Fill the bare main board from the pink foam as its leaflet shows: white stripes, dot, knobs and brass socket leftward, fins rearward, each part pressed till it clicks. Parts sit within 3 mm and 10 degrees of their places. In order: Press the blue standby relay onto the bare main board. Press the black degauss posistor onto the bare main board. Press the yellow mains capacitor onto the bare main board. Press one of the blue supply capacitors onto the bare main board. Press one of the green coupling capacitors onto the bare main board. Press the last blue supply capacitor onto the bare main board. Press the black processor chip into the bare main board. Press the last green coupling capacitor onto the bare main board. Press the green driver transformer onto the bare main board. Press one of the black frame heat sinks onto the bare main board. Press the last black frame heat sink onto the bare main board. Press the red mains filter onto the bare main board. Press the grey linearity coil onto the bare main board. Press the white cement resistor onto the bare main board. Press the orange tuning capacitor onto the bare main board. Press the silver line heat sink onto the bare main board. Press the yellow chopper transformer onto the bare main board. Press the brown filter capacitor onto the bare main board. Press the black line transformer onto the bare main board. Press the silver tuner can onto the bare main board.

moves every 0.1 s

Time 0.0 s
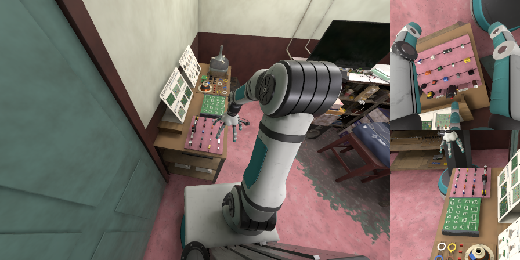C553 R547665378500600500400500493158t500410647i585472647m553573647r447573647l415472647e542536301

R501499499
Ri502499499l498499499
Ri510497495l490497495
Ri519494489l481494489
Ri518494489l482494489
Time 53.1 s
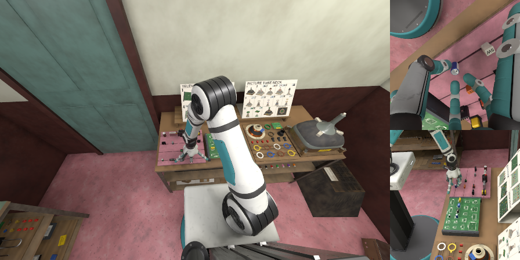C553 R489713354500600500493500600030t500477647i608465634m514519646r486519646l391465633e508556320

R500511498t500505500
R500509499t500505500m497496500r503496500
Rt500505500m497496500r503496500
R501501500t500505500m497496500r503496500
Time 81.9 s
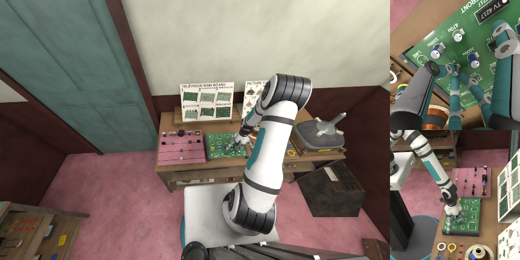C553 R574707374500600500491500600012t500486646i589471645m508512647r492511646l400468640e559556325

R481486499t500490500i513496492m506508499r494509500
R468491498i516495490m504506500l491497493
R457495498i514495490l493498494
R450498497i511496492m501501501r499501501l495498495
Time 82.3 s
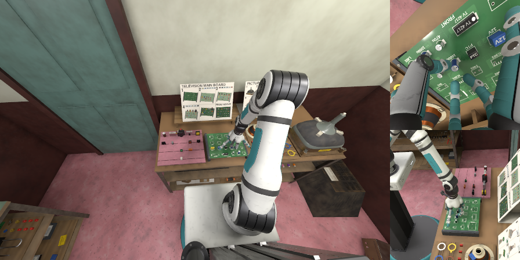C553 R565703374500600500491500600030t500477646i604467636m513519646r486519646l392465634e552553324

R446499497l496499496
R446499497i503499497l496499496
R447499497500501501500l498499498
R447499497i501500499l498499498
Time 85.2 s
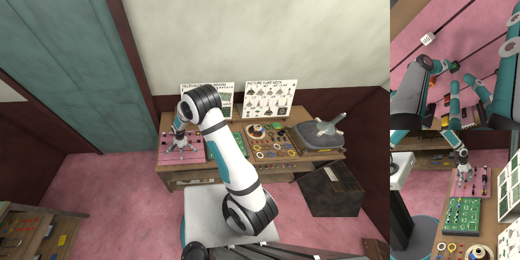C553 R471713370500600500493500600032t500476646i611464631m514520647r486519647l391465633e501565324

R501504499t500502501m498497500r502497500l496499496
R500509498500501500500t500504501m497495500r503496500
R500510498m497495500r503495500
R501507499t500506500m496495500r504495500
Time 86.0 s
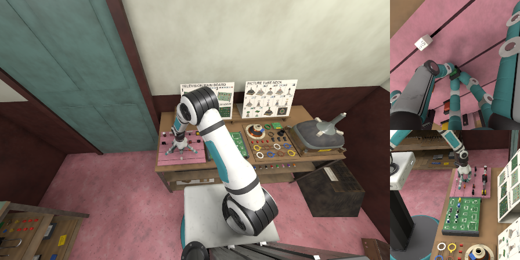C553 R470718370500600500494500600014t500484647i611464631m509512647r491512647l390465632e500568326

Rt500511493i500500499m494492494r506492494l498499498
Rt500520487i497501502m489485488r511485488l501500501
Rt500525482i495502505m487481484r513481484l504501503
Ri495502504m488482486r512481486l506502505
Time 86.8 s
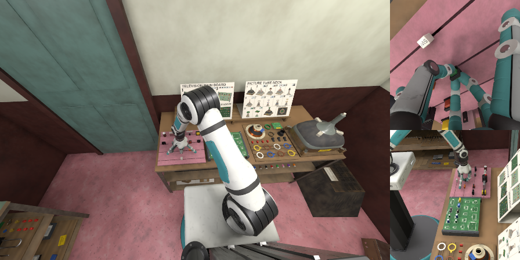C553 R471715370500600500494500600010t500486646i600468640m507511646r493511646l399467639e500566325

R520476503
R533472505i497501502r511481486l501500501
R545474507i497501502
R551481509
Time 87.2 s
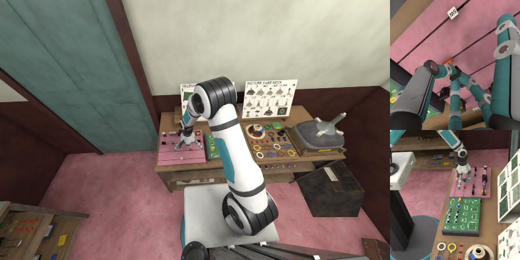C553 R486705373499600500494500600010t500486646i596469642m507511646r493511646l400467640e510558323

R553489510
R554495509
R554498509
R554499509
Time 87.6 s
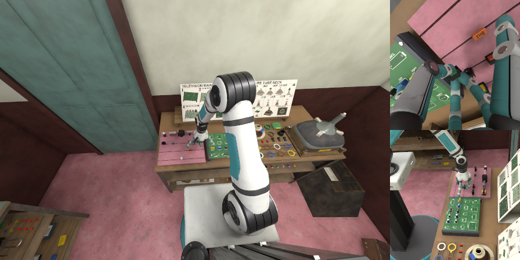C553 R509703377499600500494500600010t500486646i595469643m507511646r493511646l400467640e522554324

R554499509m489482487r510480486
R554499509
R553499509
R554500509
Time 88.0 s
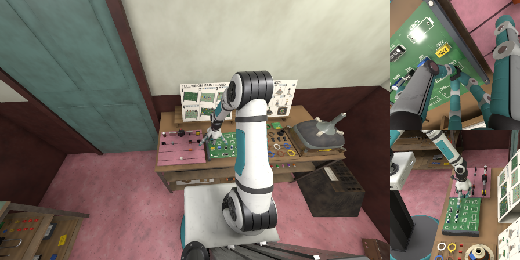C553 R531703381499600500494500600010t500486646i595469643m507511646r493511646l400467640e534554326

R554500509
R552504509
R548509509
R538513506
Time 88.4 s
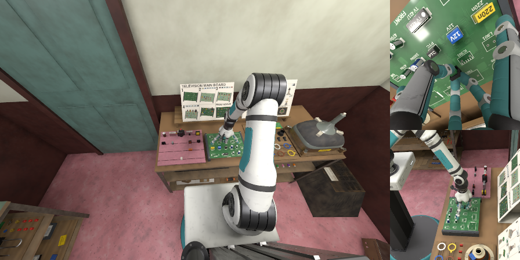C553 R552706385499600500494500600010t500486646i595469643m507511646r493511646l400467640e545557329

R526513504
R513510502
R504506500
hold
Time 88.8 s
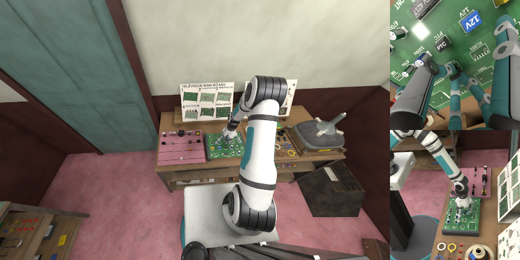C553 R557710386500600500494500600010t500486646i595469643m507511646r493511646l400467640e549561332

R500500499
Rr509480485
hold
hold
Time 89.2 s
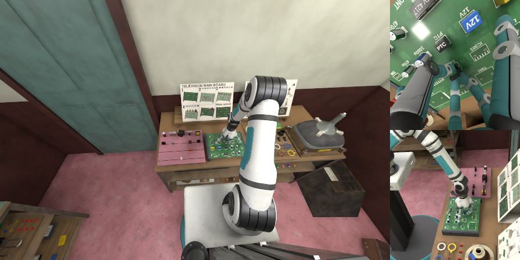C553 R557710386500600500494500600009t500486646i595469643m507511646r493510645l400467640e549561332

R500500499501504500500
R500501499501507500500
R501503499500506500500m490481487r509481487
R501504499
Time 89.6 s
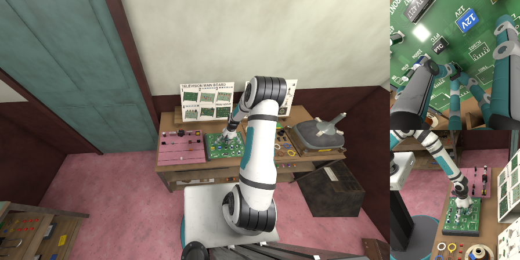C553 R557711386500600500501500600009t500486646i595469643m507510646r493510645l400467640e549562332

R500505499
R500505499
R500506499t500521486m491483488r508483488
R500508499t500523484m490482486r510481487
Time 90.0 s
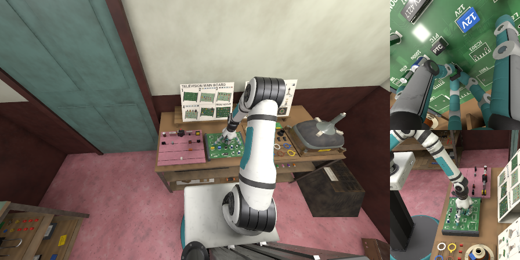C553 R557712387500600500501500600010t500486646i595469643m508510646r492510645l400467640e550563334

hold
R500506498t500524484m487483486r513484487
R500502498
R500498498
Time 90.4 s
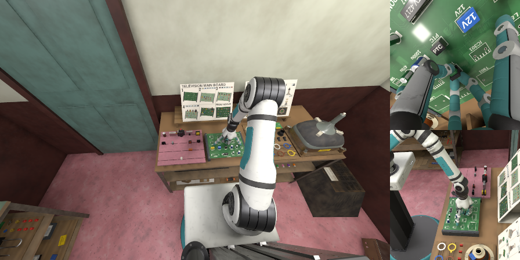C553 R557712387500600500501500600009t500486646i595469643m507510646r493509645l400467640e550563333

R500498498
hold
Rt500519488m490486489r510487490l501501501
R500498499m490485489r511486489
Rt500516491m492488492r509489492
Rt500506497m497496497r503496497l500499500
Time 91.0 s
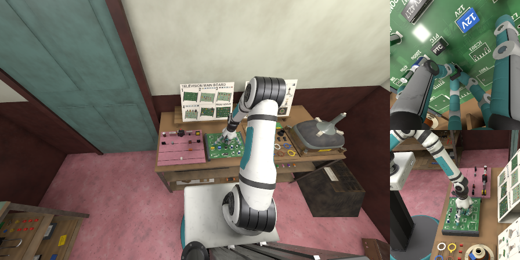C553 R557712386500600500501500600010t500486646i595469643m508510646r492510646l401468641e549562333

R500497499t500500499m500500499r501500500
Rt500500499m500500499r500501500
R500497499t500499499m500500499
R500494499r500500499
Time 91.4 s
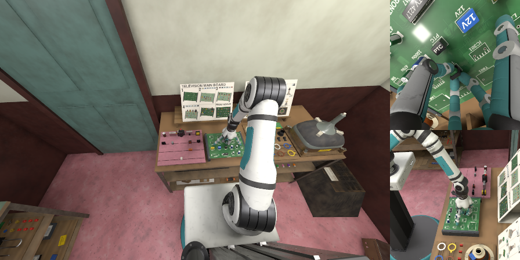C553 R557711386500600500501500600014t500484646i595469643m508512646r491512647l401467641e549562333

R500491499500499500500t500497500m502502500r499501499
R498486499500497500500t500493500i506498496m505506500r496506499l495499496
R493483499500494500500t500492501i510497493m506507500r495508500l491498493
R481484499500486500500t500495501i513496490r496506501l493498495
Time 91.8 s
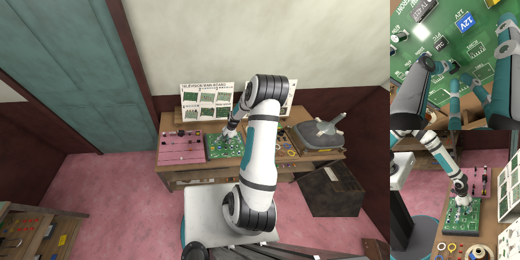C553 R556706386500600500496500600025t500478646i599468640m512517646r488516645l400467640e548559330

R468488499500476500500i512496490l493498495
R456493499500467500500i509497493m501501501l490497492
R450497499500462500500i506498495
R447499498500460500500l496499496
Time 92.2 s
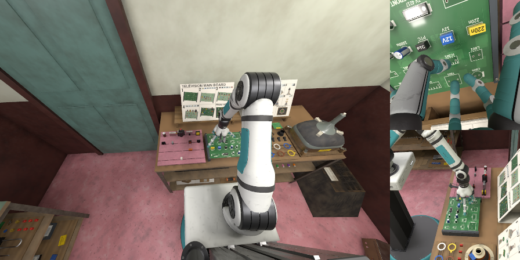C553 R539703386500600500454500589032t500476647i612464630m514520647r486519646l390464632e539556328

R447500498500460500500l497499497
R447499498500460501500
R447499499500459501500
R447499499500459501500
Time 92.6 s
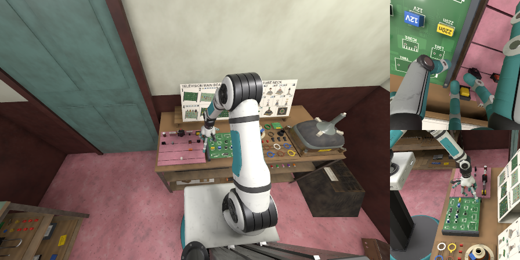C553 R519703386500600500416500554032t500476647i613464629m514520647r486519646l388463630e527557328

R447499499500460500500
R447499498500460500500
R447499498500459501500
R447499499500459501500
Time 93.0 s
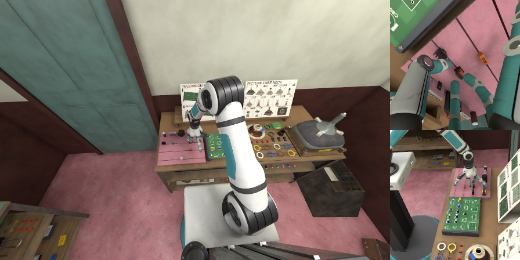C553 R493703385500600500401501488032t500476647i613464629m514520647r486519646l388463629e515560327

R448499499500460501500
R448499499500460501500
R447499498500459501500
R447500498500459501500
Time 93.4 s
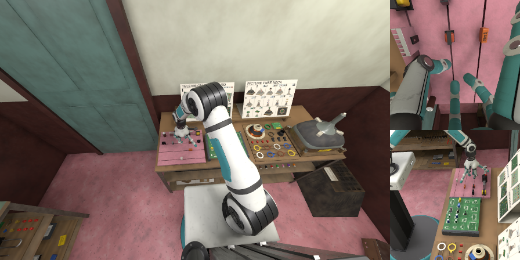C553 R473703385500600500420500440032t500476647i613464629m514520647r486519646l388463629e504565326

R447500499500460500500
R448504499500460500500
R449508498500460501500
R454512498500464501500
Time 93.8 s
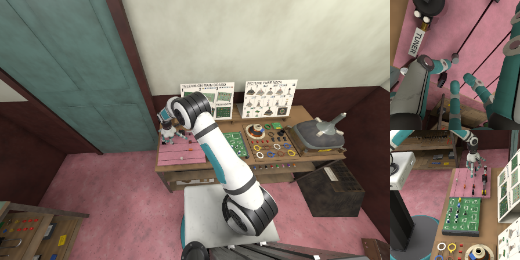C553 R447705385501600499475500403032t500476647i613464629m514520647r486519646l388463629e493574325

R461513499500471501500
R475511499500481501500
R488506499501490501500
R497501499501496501500
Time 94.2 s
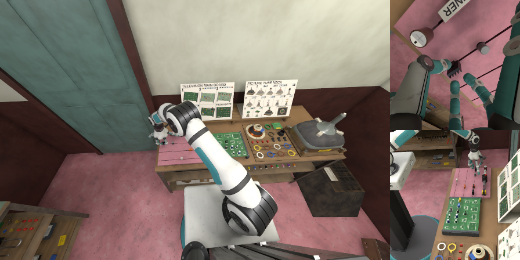C553 R436710385501600500506500400032t500476647i613464629m514520647r486519646l388463629e487582325

hold
hold
hold
R499507499t500503500m499498500r501499500
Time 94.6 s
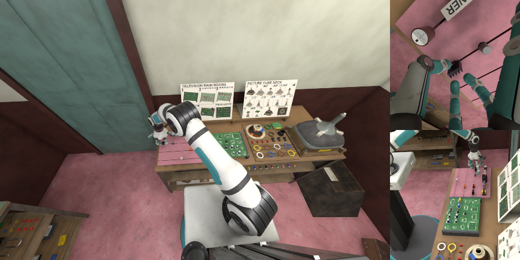C553 R435710385500600500507500400032t500476647i613464629m514520647r486519646l388463629e487582325

R498514499t500506500m497495500r503496500
R499516498
R501512499t500506500m496495500r503496500
R501506499t500506500m496495500r503496500
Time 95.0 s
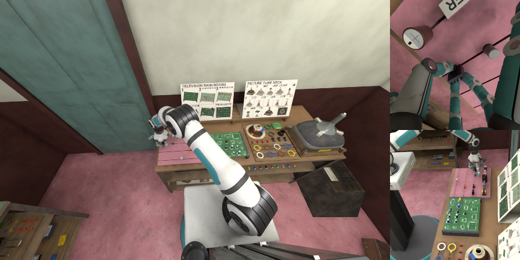C553 R435716384500600500507500400022t500481647i613464629m512516647r488516647l388463629e485586326

Rt500506500m496495500r503496500
Rt500502499r503496500
Rt500506497m496495497r502496498
Rt500516490i497501503m492488491r507490492l504501504
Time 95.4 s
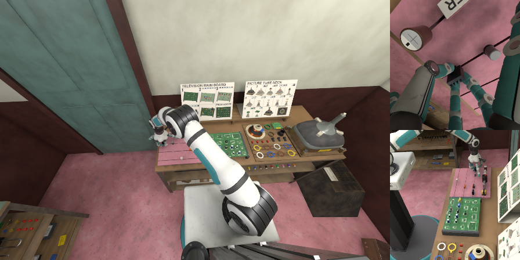C553 R435717384500600500507500400015t500484648i613464629m509513648r491513647l388463629e485587326

Rt500524484i494502505m488482486r511484487l506502505
Rt500526481i494502505m489481485r511483486l506502505
Rt500520487i494502505m494486491r506487492l506502505
Rt500518489i494502505m496487492r505488493l506502505
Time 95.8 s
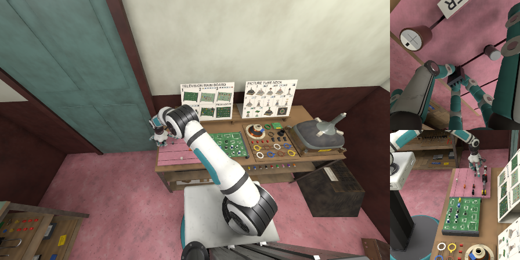C553 R435717384500600500507500400011t500486646i606466635m506511646r493512645l394465635e485587326

R501496500i494502505l506502505
R501491500500501500500i494502504m496486492r504487493l506502504
R504481499500503500500i495501503l505502504
R509473499500505500500
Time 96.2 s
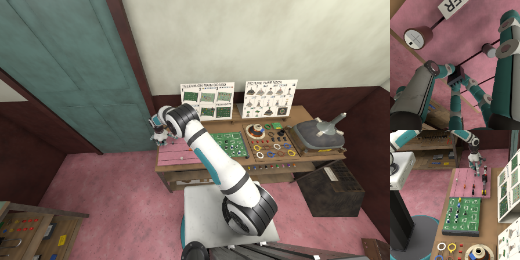C553 R435714384500600500505500400011t500486646i599468640m506512646r493512645l401468640e486584326

R521468500500513500500i495501503m497486493l504501502
R534469500500522500500i495502503l500500499
R545474501500529500500t500520488m497485492r504485492
R552482501500534500500t500522485m495483490r505484490
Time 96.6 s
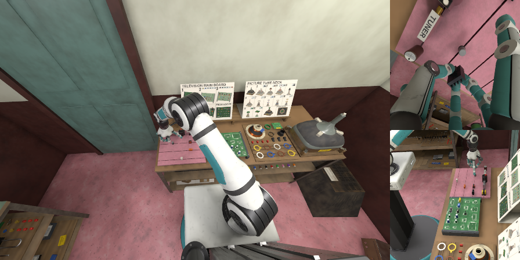C553 R448701385500600500476500403011t500486647i594469643m506511646r493512645l405469643e494571324

R555491500500536500500t500524483i498501501m494481488r506482489
R555496500499536500500t500525482i498501501m494480488r506481488
R555499500499536500500
R556499501500536499500i498501501m495480488
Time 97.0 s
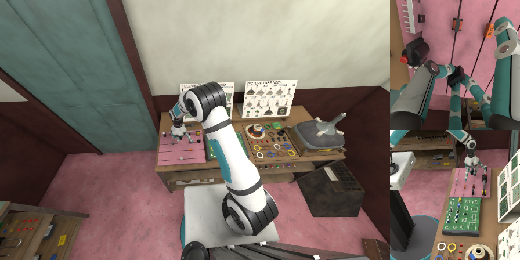C553 R471699385499600500430499429011t500486646i592470644m506511646r493512645l405469643e506562325

R556499500500536499500
R555499500500536499500
R555499500500536500500
R555498501500536500500i498500500m496480488r505480488
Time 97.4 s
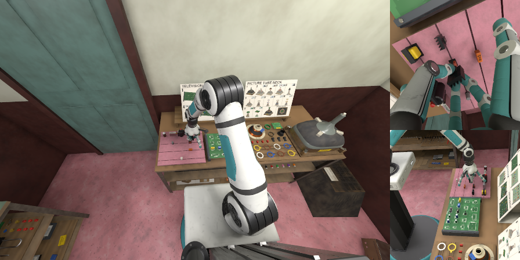C553 R494699386499600500403499475011t500486646i591471645m506511646r493512645l405469643e517557325

R556499501500536499500
R555499501500536499500
R555499500500536500500
R555499500500536500500m497480488r504481488
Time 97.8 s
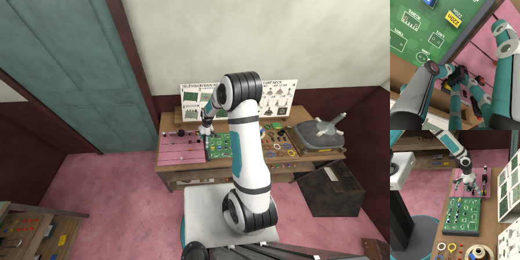C553 R517699386499600500404499528011t500486646i589471645m506511646r493511645l405469643e529555326

R555499500500536499500
R555499500500536499500
R555499501500536499500t500526482i500500501m498480489r503481489
R556499501500536500500
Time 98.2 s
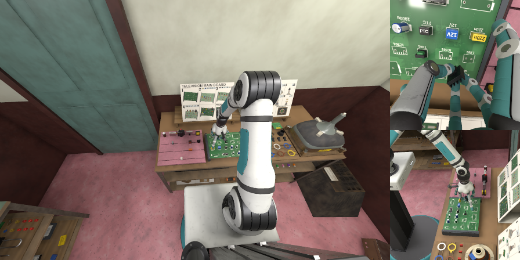C553 R540699387500600500432500573010t500486646i590471645m506510645r493511645l405469643e540554326

R555501500500536500500
R554503500500535500500
R548509500500531499500
R540515500500526499500m499480490r502481490
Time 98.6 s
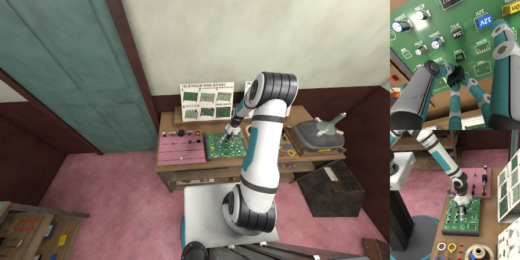C553 R563701387499600500476500597010t500486647i589471645m506510645r493511645l405469643e552556328

R526519500500517499500
R513518500500509499500
R504512499t500524483m501482490r500482491
R501506500t500520487m504485493r497486494
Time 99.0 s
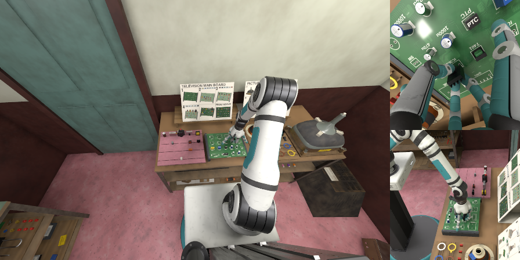C553 R570708387500600500493500600011t500486646i589471645m507511646r493511645l405469643e556562331

Rm504485494
R500500499t500521486m504485494r497486494
Rt500522486
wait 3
R499499499
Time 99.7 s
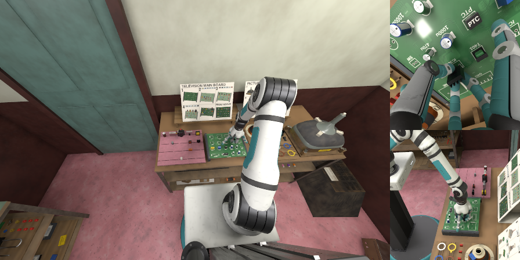C553 R570709387501600500493500600012t500485647i589471645m509511646r492511645l405469643e556562332

hold
hold
Rt500522485i500500499r496486495
hold
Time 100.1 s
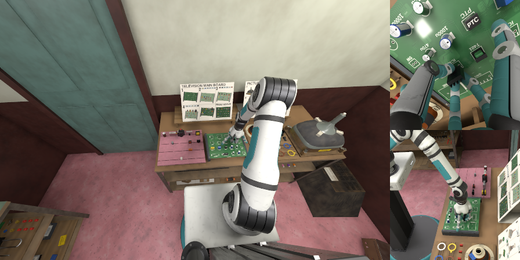C553 R570709387501600500493500600012t500485647i589471645m509511646r492511645l405469643e556562332

hold
R500501499500502501500
R500502499500503501500t500523484m502484493r497485493
R501503500
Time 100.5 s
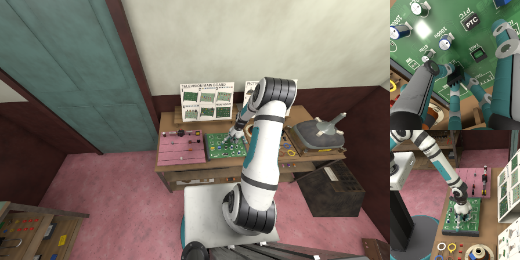C553 R570710387500600500495500600012t500486646i589471645m508511646r491511646l405469643e556563332

R500503500501501500500t500524484m502483493r498484493
R500505499m502483492
R500505499t500523484
R500506499t500524484m500481491r499483492
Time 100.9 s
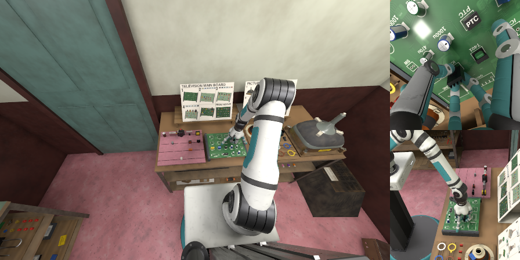C553 R570711387500600500496500600012t500486646i589471645m509511646r491511645l405469643e557564333

R500508499t500526482m499480490r500481491
Rt500526481m499479489r501481490
Rt500525483m487482486r512484487
R500501499
